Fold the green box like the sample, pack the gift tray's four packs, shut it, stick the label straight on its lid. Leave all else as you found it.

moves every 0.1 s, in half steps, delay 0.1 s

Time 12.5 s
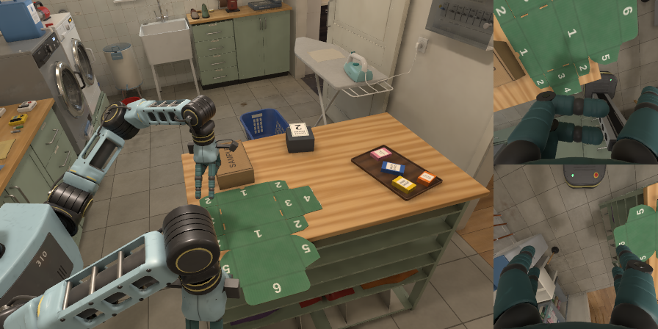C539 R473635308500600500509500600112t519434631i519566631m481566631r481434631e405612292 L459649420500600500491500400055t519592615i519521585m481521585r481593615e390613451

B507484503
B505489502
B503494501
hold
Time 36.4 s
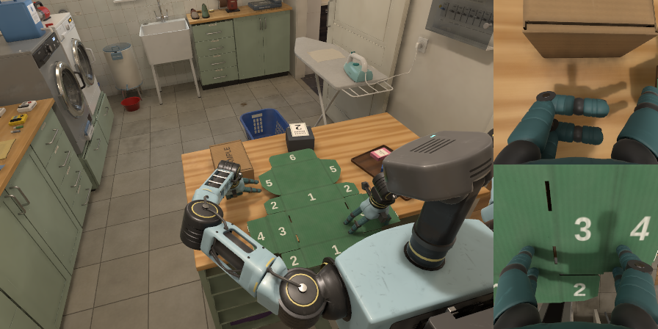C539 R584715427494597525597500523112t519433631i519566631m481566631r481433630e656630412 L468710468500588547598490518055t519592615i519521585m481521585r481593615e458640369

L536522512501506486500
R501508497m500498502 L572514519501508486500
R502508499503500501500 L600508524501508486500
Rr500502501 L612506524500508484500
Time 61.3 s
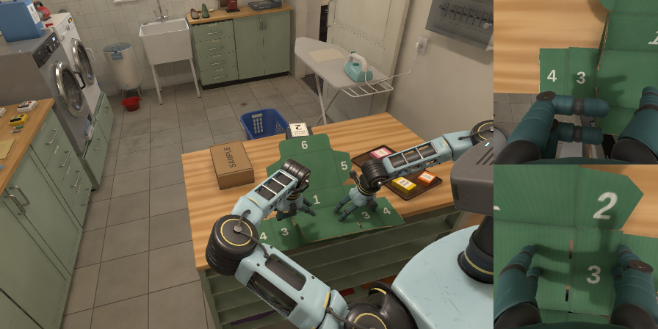C539 R577713442493597524596500528112t519434631i519566631m481566631r481434631e652631421 L511691419489597521597506524054t518592615i519521585m481521585r481592615e478626343

R498516492501488502500
R497516490500486500500r500519504
R498516492500488500500r500518504
R498516492502490499500
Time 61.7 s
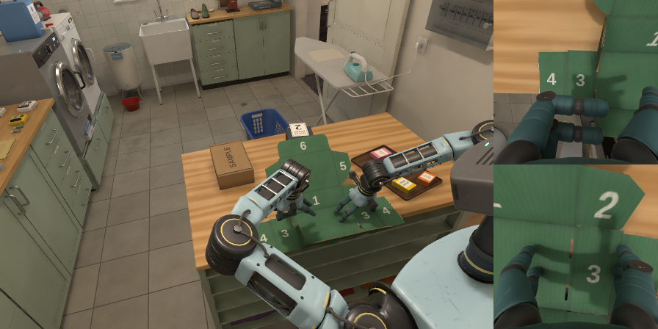C539 R577713441491597523594501534112t519434631i519566631m481566631r481436631e652632421 L511691419489597521597506524054t518592615i519521585m481521585r481592615e478626343

Rm500469505r500516504
hold
Rr500515504
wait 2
Rm500470506r500515505 L510496506t500481512i500480532m500480532r500470515
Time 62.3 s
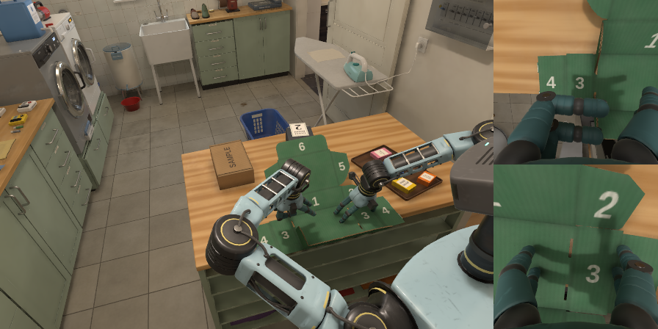C539 R577713441491597523594500535112t519434631i519566631m481565631r481435631e652631421 L511691419489597521597506524054t518592615i519521585m481521585r481592615e478626343

L524492510502500499500t500474516i500433549m500433549r500474516
Rm500471506r500514505 L534490515503500498500i500423543m500423543
L539490517505500497500i500429519m500429519e519488522
L540490519505500497500i500457500m500457500
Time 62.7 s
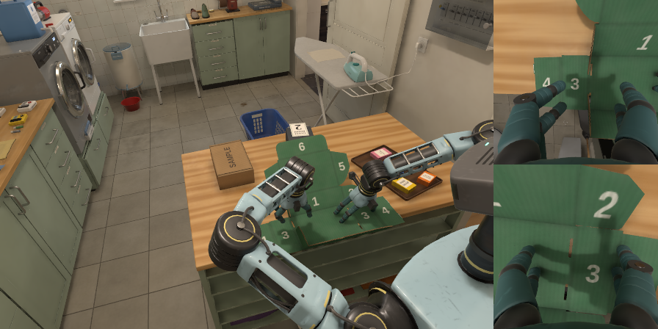C539 R577713441491597523594501535112t519434631i519566631m481565631r481435632e652631421 L515690420489597522597505524087t518568630i519465635m481465635r481568630e480626344

L539488517505500497500i500478496m500478496
Rm500472505r500513504 L539490517505500497500
L539492517505500497500
Rm500473506 L534510515505502497500
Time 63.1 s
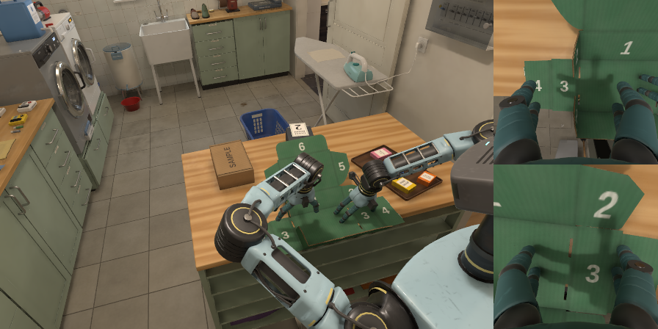C539 R577713441491597523594501535112t519434631i519566631m481565631r481435632e652631421 L523688424491597525597503524112t518566631i519435631m481435631r481566631e484624349

L526532510
Rr500512503 L515562506
L505586502
Rm500474505 L503600501
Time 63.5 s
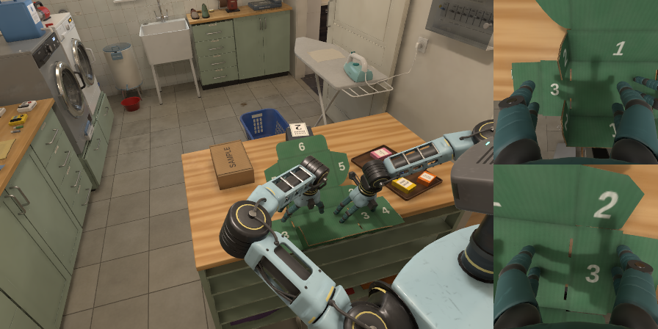C539 R577713441491597523594500535112t519434631i519566631m481565632r481435632e652631421 L526696426492596526597502523112t518566631i519434631m481434631r481566631e485627352

L499604498
Rr500511503 L499586498
R498512497 L498564497e504522511
R498492497m500475505 L499546498
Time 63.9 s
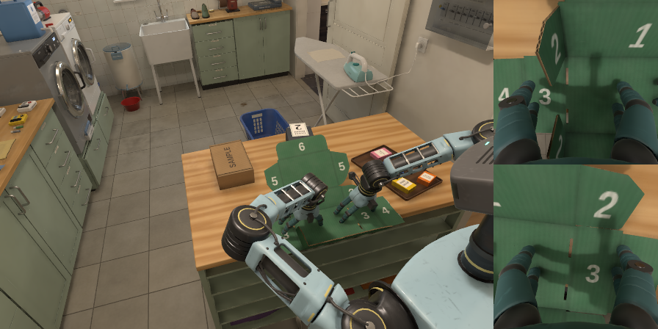C539 R577713441491597523594500535112t519434631i519566631m481565632r481435631e652631421 L526710426492596526597502523112t518566631i519434631m481434631r481566631e485633355

R503468498r500511504 L499536498
R524446505501508497500r500509503 L499524498
R550430516499522494500m500494501r500498500
R575424524496534489500m500516497r500491497
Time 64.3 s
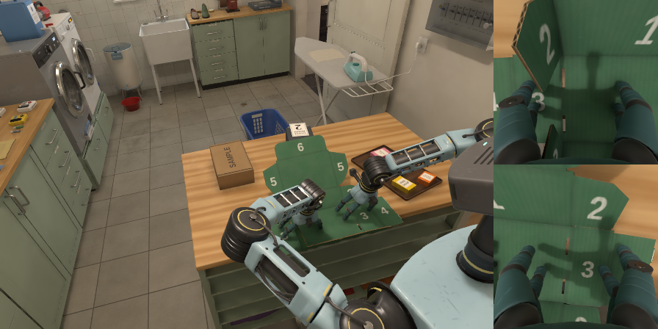C539 R580707441493597524595499532112t519434631i519566631m481543636r481444634e656629420 L526713426493596526597500523112t518566631i519434631m481434631r481568630e485634355

R586428530495538487500m500522495r500490497 Lr500497501
R566448523496530489500m500519495e530478483
R539470513
Lm500502501r500497502
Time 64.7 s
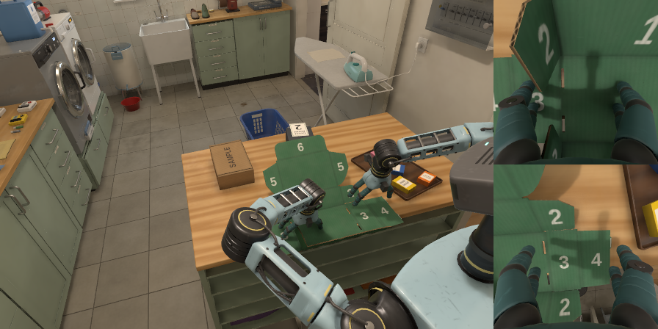C539 R590698445502598522598494517112t519434631i519566631m481563632r481435632e661626418 L526713426494596526597500523112t518566631i519434631m481433630r481567630e485634355

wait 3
Lm500503501
hold
R498502501 Lr500496502
hold
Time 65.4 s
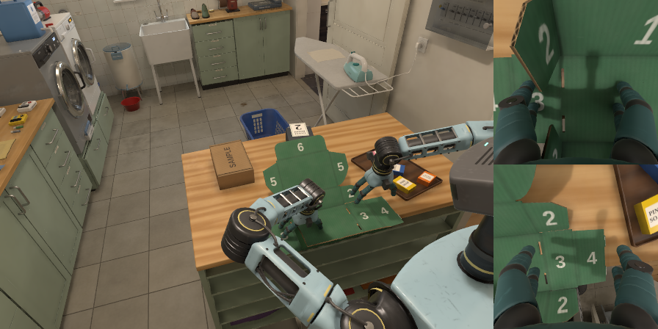C539 R592697445504598522599493515112t519434631i519566631m481565631r481434631e662625417 L526713426494596526597500523112t518566631i519434631m481433630r481567631e485634355

hold
Lm500504502
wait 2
Rt500489495i500499499m500498500r500489494 Lr500495501
Rt500479488i500489503m500487503r500485492
Rt500477486i500484504m500484504r500485492 Lm500505502
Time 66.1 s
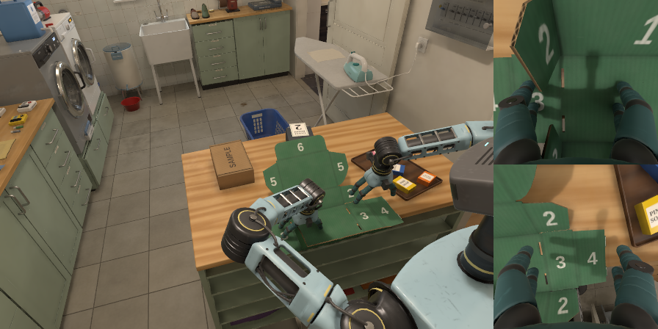C539 R591697445504598522599493515112t519424626i519564631m481563632r481427628e662625417 L526713426494596526597500523112t518566631i519434631m481433631r481567631e485634355

Rt500484489i500484504m500484504r500486491 Lr500495502
Ri500484503m500484503r500488492
Ri500484502m500484502r500490492 Lm500506502
Ri500484501m500484501r500493494 Lr500494503
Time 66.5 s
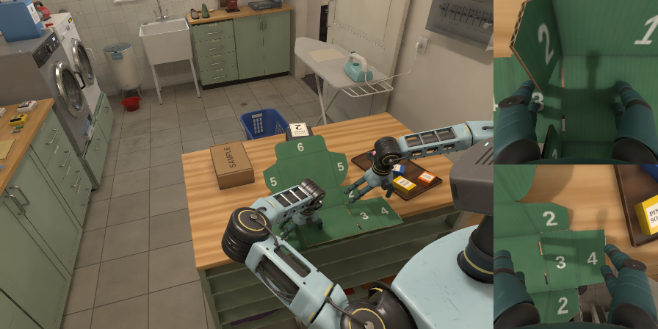C539 R591697445504598522599493515112t519409616i519545636m481543636r481412619e662625417 L526713426494596526597500523112t518566631i519434631m481433631r481567630e485634355

Ri500484500m500484500
Ri500484499m500484499 Lm500506502
Ri500484498m500484498 Lr500493503
Ri500484498m500484498
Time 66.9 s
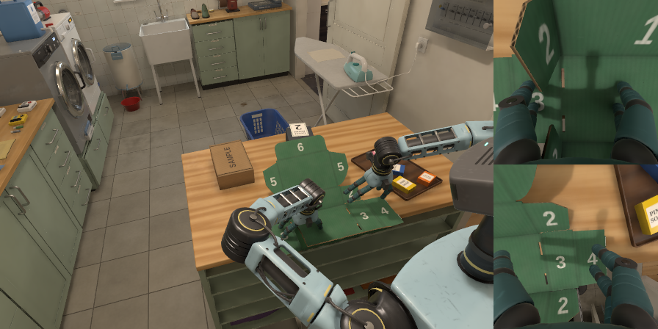C539 R591697445504598522599493515102t519409616i519527635m481525636r481409615e662625417 L526713426494596526597500523112t518566631i519434631m481433631r481567631e485634355

Ri500485497m500485497 Lm500507503
Ri500485496m500485496
Ri500485495m500485495 Lr500492503
R518498515498502497500i500486494m500486494
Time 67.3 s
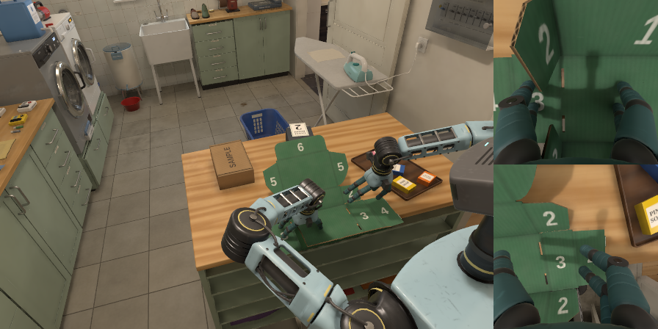C539 R591697445504598522599493515084t519409616i519509632m481508632r481409615e662625417 L526713426494596526597500523112t518566631i519434631m481433631r481567631e485634355

R548498542498506492500i500486494m500486494
R576496567496508489500i500486493m500486493 Lm500508503
R594496583497510486500i500487492m500488493
R595500589494510485500i500489493m500492494
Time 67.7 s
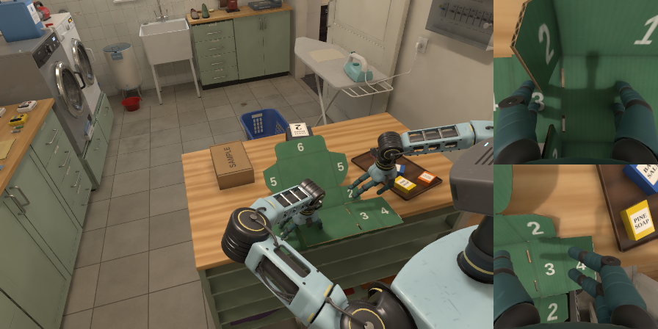C539 R599697452508598520599489512070t519409616i519495625m481494626r481409615e664626416 L526713426494596526597500523112t518566631i519434631m481433631r481567631e485634355

R586508592495506487500i500492494m500495495 Lr500491503
R558524596495500491500i500494494m500496495e484516511
R524546601494492497500m500497496e455522523 Lm500509503
R488560598494486501500i500497496m500497496
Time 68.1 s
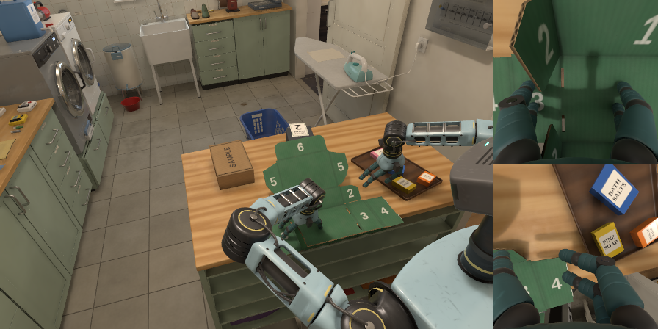C539 R612699467515598516598484510061t519409616i519486618m481487619r481409615e667629416 L526713426494596526597500523112t518566631i519434631m481433631r481566631e485634355

R461566586493484504500i500498496m500497496
R449556552497490504500i500498496m500497496
R447534507501500502500i500498496m500498496
R456510463506510499500i500498496m500498496 Lm500509503
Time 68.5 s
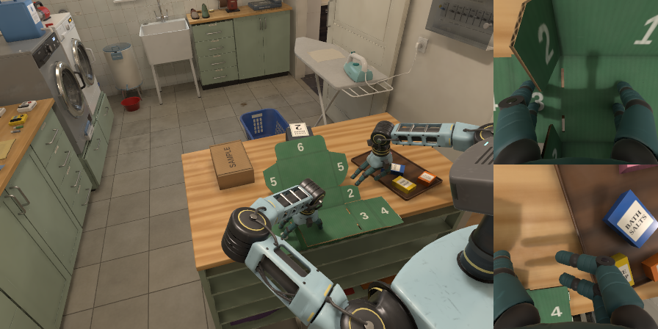C539 R606709479513598512598485516058t519409616i519483613m481483615r481409615e653635422 L526713426494596526597500523112t518566631i519434631m481433631r481567631e485634355

R475490434510518497500i500498496m500498496
R490478421510524497500i500499496m500498496 Lm500510503r500490504
R500474413509526495500i500499495m500499495r500501501
R499478411507526496500i500499495m500499495r500503503
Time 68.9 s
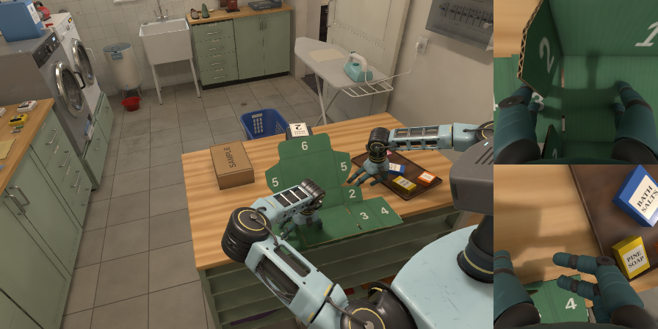C539 R603706468516597516598483504056t519409616i519481608m481481610r481409616e657631420 L526713426494596526597500523112t518566631i519434631m481433631r481567631e485634355

R490490412504524500500i500499495m500499495r500505504
R481502412501522502500i500499495m500498495r500505505
R475510411498520505500i500499495m500498495r500502503
R467512416498520508500i500499495m500499495r500499500e495490498 Lr500489503
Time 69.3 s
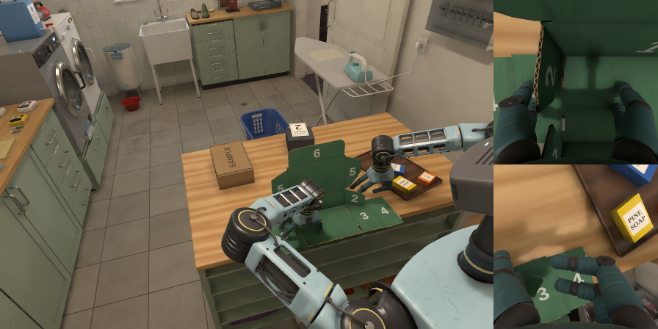C539 R601705456518597516598484492055t519409616i519480603m481480605r481414620e659629419 L526713426494596526597500523112t518566631i519434631m481433631r481567631e485634355

R454510422499520514500i500499495m500499495r500491492
R442510436499518519500i500499494m500499495r500495495
R430510452500512521500i500499495m500499495r500495496 Lm500511504r500489504
R426514475501506522500i500500495m500500495r500495496
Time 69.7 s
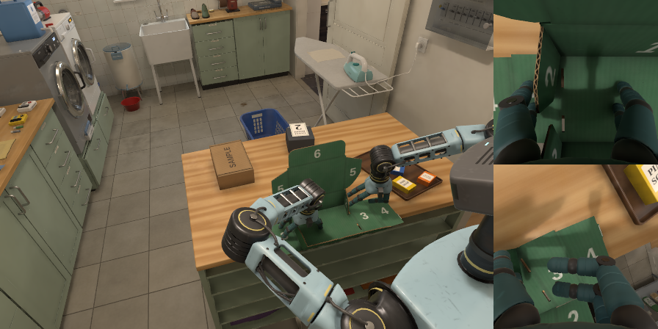C539 R593707443511598515598492480051t519411618i519479596m481479598r481410617e657628419 L526713426494596526597500523112t518566631i519434631m481433631r481566631e485634355

R429518496503500521500t498495496i500500495m500500495
R442524514502498520500t498493494i500500495m500500495r500498498
R456528527503498517500t498494494i500500495m500500495
R469524526503498514500t499498498i500500495m500500495
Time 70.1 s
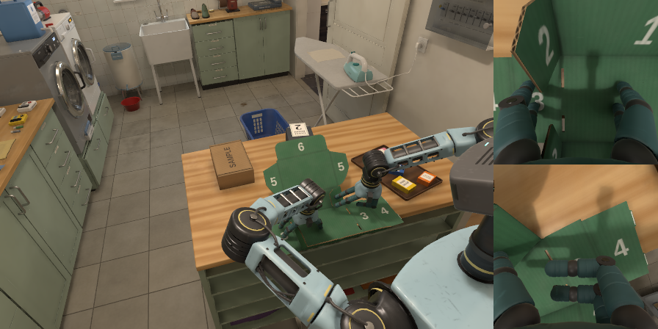C539 R582711443500599516598503480057t518405612i519478590m481478592r481407615e653630421 L526713426494596526597500523112t518566631i519434631m481434631r481567631e485634355

R483516519t500504503i500500495m500500495r500501501 Lr500488504
R500498491501500502500t501507506i500500496m500500495
R519474453498500492500t503506504m500500495 Lm500511504
R539448430498498488500t504505503e528462484
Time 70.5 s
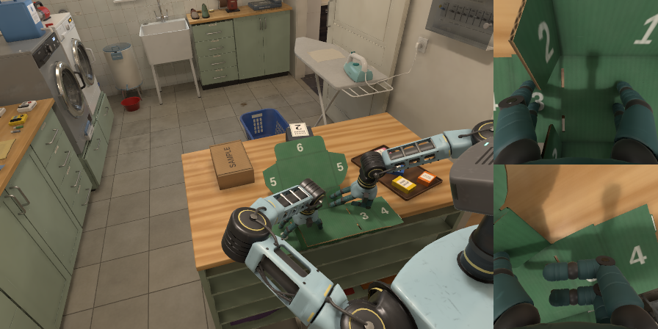C539 R581711443498599517598506480052t518410616i519479585m481478587r481408615e653631421 L526713426494596526597500523112t518566631i519434631m481434631r481567631e485634355

R556428432497490483500t504501500
R572422448497484483500t502495497
R587424467497476483500t499494497 Lr500487504
R603444484496472484500t497497498
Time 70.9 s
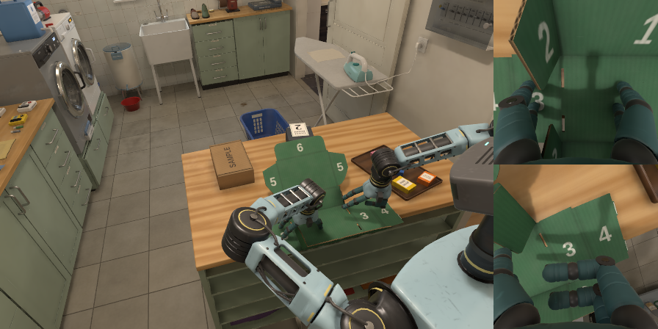C539 R589701435503599516599499486053t522409616i519479585m481479585r481408615e659626418 L526713426494596526597500523112t518566631i519434631m481434631r481567631e485634355

R618470494495466482500
R612492499494470485500
R590502500495476487500 Lr500487505
R557504500497484490500
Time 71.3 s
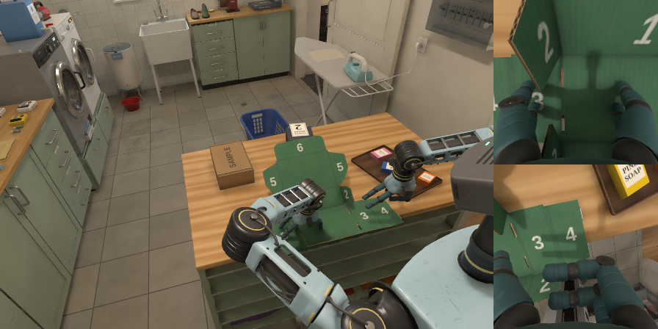C539 R609696433508598515599491504054t519408615i519479585m481479585r481408615e677627411 L526713426494596526597500523112t518566631i519434631m481433631r481566631e485634355

R530504500
Lm500512503
Lr500487504
hold
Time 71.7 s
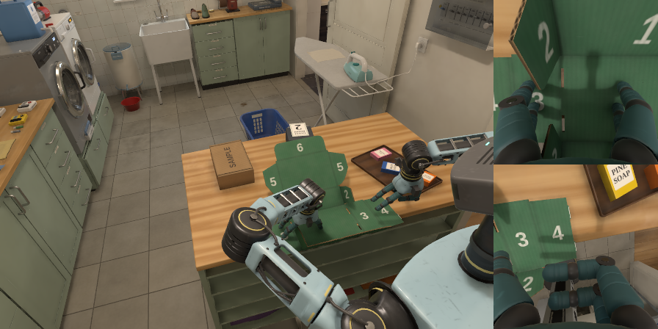C539 R612696433510598515599488508054t519408615i519479585m481479585r481408615e680629409 L526713426494596526597500523112t518566631i519434631m481434631r481567631e485634355

hold
R540510469493486492500 Lm500512504
R574522436485472485500
R581532402468472476500 Lr500486504
R558538387457482469500
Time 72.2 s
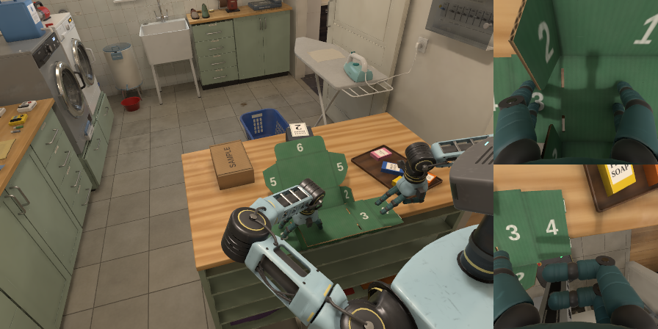C539 R617698430513598513598485514054t519408615i519479585m481479585r481408615e684631407 L526713426494596526597500523112t518566631i519434631m481434631r481567631e485634355

R507544402467492473500 Lm500512504
R465542433485498481500
R447524479508496493500
R445502521524490502500t500494496
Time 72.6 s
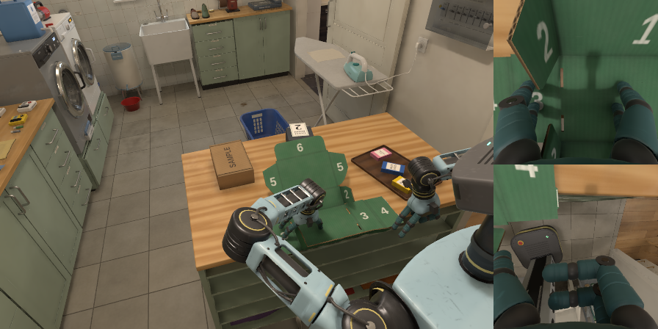C539 R623704414526597498594475525050t518412618i519479585m481479585r481408615e681632409 L526713426494596526597500523112t518566631i519434631m481434631r481565631e485634355

R449486552534486508500t501485487
R448478568538486511500t503481484 Lr500490503
R446484571535486513500t504480483 Lm500509503
R442494569527484512500t505481483 Lm500507503r500496502
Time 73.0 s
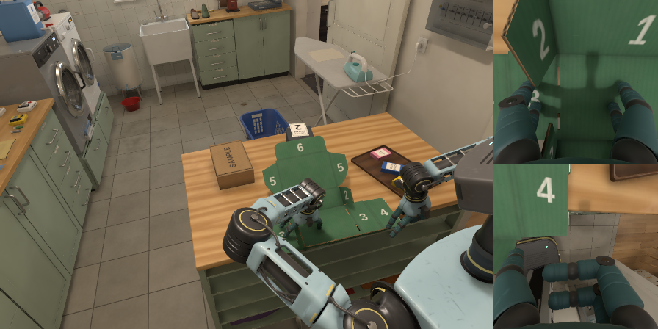C539 R616704420524596514592473527042t518420624i519479585m481479585r481408615e675629413 L527713426495596526597499523112t518566631i519434631m481437632r481559633e485634354

R444502568522482511500t502491491r500499499 Lm500506502r500498501
R447506566518484513500t499501501r500497497e472496511 Lr500498501
R440508556512484514500t497505505 Lm500503501r500499501
R432510542506486515500t497505506r500498498 Lm500502501r500499501
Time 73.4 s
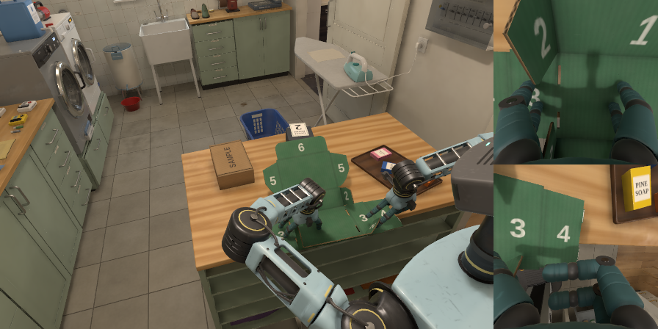C539 R606704432515594530591475532059t521403610i519479585m481479585r481408615e669628415 L526713425494596526597500523112t518566631i519434631m481439633r481561633e485634355

R425510526499488514500r500500499 Lm500501500r500501500
R425510510495490516500t499502502 Lm500499500
R432508490492492518500r500501500 Lm500498499r500503499
R442508475492492518500 Lm500497499
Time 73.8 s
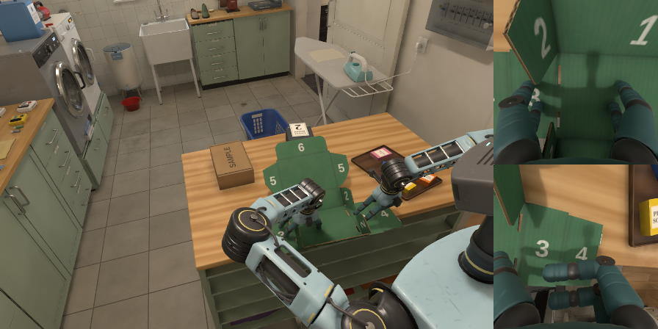C539 R594705436506595530591482538055t518407615i519479585m481479585r481409615e663629418 L526713425494596526597500523112t518566631i519434631m481439633r481561633e485634355

R459510463492494518500r500496497 Lm500497499r500504499
R475510459493494516500r500496497 Lm500496499r500505499
R487508468495496512500r500498499 Lm500495498r500506498
R496500481497500506500r500499499 Lm500495498r500507498
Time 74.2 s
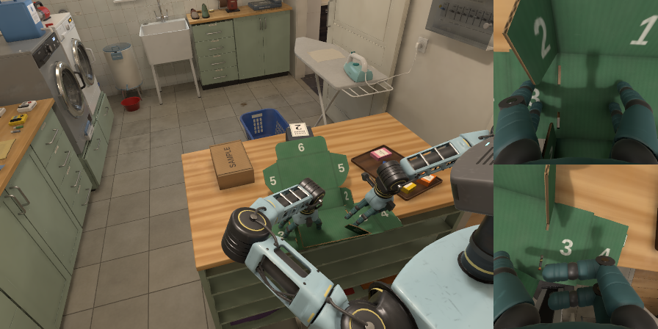C539 R587707431496596526590492542054t518408615i519479585m481479585r481408615e662630419 L526713425494596526597500523112t518566631i519434631m481437632r481562633e485634355

R508472489497514495500 Lm500495498
R519440489494528485500r500499499e486462492 Lr500505499
R527420478487536484500r500500501e495456487 Lr500503499
R531418462480536488500r500502502e512464484 Lr500502499
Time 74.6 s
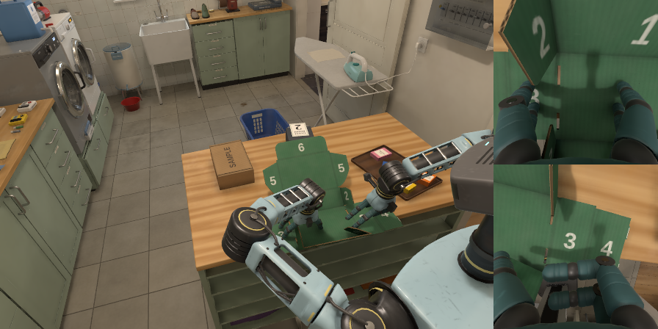C539 R588703429499597525593492537054t518408615i519479585m481479585r481408615e662629418 L526713426494596526597500523112t518566631i519434631m481434631r481567631e485634355

R529444433474528494500
R525476410468522495500r500501501 Lr500501499
R520502393464516497500r500499499
R518514385461514496500 Lr500499500
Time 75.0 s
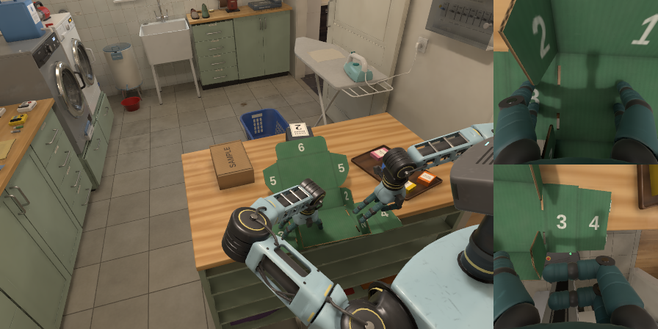C539 R593693419506599512597491522054t518408615i519479585m481479585r481410617e664624416 L526713426494596526597500523112t518566631i519434631m481434631r481568630e485634355

R517518383460514497500
R515522387462514498500r500499499e506516503 Lm500498500
R500540418472514504500e497520506 Lr500499501
R484562454485514511500e494522510 Lr500498501
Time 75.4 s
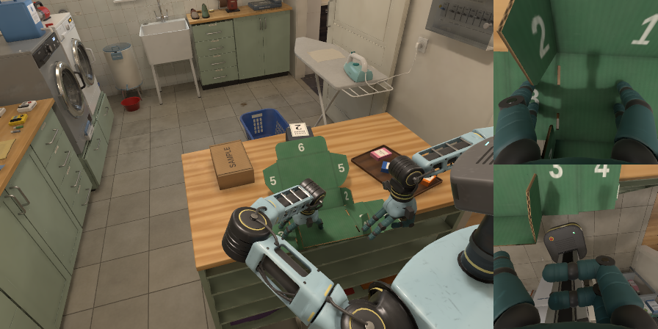C539 R596696399507599489599494515054t518408615i519479585m481479585r481408615e666627417 L526713426493596526597500523112t518566631i519434631m481433631r481568630e485634355

R470578483494514515500 Lm500499500
R466582501501514518500
R465558524510512517500 Lr500498502
R468528545516510516500 Lr500497502
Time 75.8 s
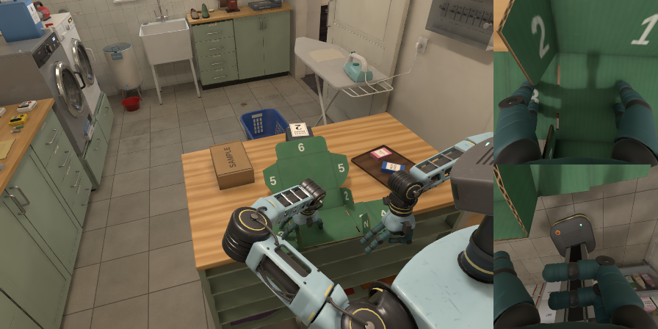C539 R592707395500599485600501508054t518408615i519479585m481479585r481408615e663631418 L526713426493596526597500523112t518566631i519434631m481433631r481568630e485634355

R470504560521508513500 Lm500500499
R473492566523508512500t501500500
R480492550t502500500 Lr500496502
Rt502501501 Lm500501500
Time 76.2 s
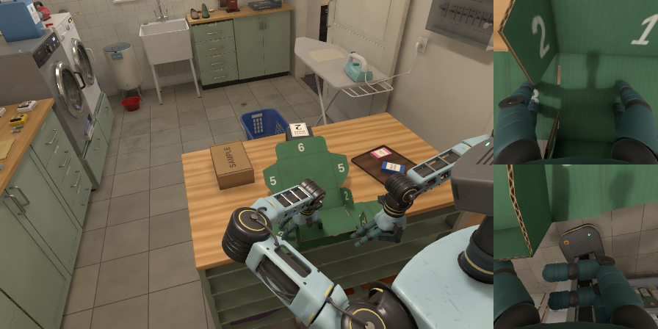C539 R587710403492600495600508504054t518408615i519479585m481479585r481408615e663632419 L526713426494596526597500523112t518566631i519434631m481433631r481568631e485634355

R502498503504500500500t502503501 Lr500495502
R509498488503496496500t501503502 Lm500501501
R519494480500494496500t501504502 Lr500494502
R529484477496494493500t500500499
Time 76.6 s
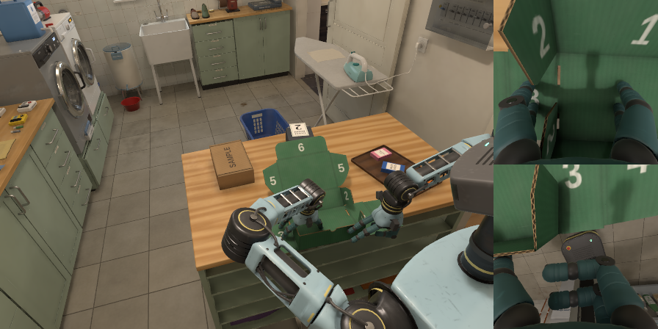C539 R587709406491600499600509505051t520411617i519479585m481479585r481408615e663632419 L526713426494596526597500523112t518566631i519434631m481433630r481568631e485634355

R547456481487492489500t499495496 Lm500502501r500494502
R559432487481492486500t499495497
R551438492482492489500 Lr500493502
Lm500503502r500493503
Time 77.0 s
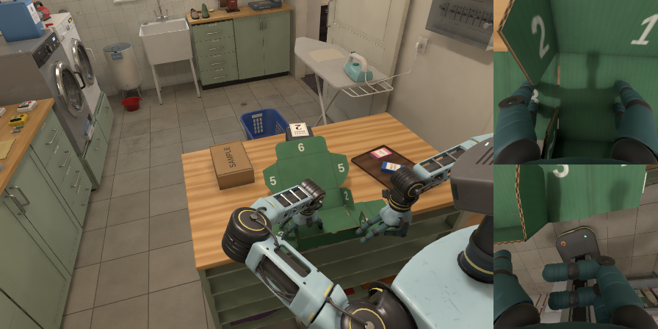C539 R594702403497600493600504508055t519408615i519479585m481479585r481408615e671630415 L526713426494596526597500523112t518566631i519434631m481433630r481568630e485634355

hold
Lr500493503
R500498500499500498500 Lm500504501
Lm500504501r500492503
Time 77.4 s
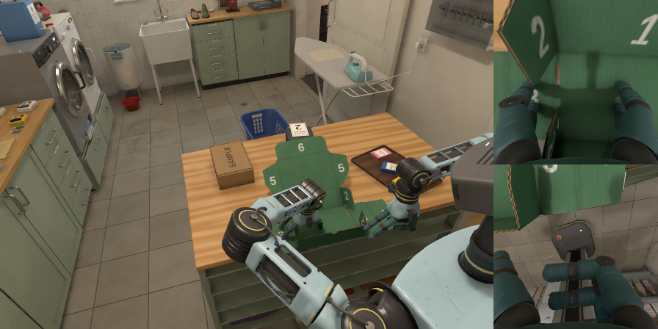C539 R597699402498599490599503510055t519408615i519479585m481479585r481408615e672630415 L526713426494596526597500523112t518566631i519434631m481432631r481567631e485634355

R500486500t500529515i500535541m500535542r500538516e500486496
R500460500t500538516i500550546m500550547 Lm500505502
R490444515502500499500 Lr500491503
R476444539504498500500t500519503i500531515r500519503
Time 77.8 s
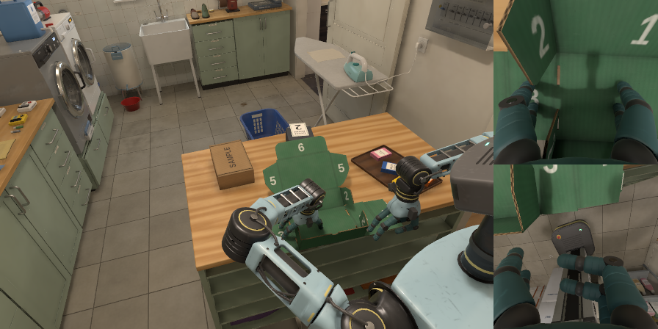C539 R597695403499599490599502510054t519437630i519507623m481507624r481437630e672628414 L526713426494596526597500523112t518566631i519434631m481433630r481568630e485634355

R457458567506496499500t500514501r500514501 Lr500491504
R442470592509492500500t500513500i500505501r500512500 Lm500506502r500490504
R432480609511492499500t500512500m500502500r500512500
R427486616512490500500t500511500r500511500e425488521
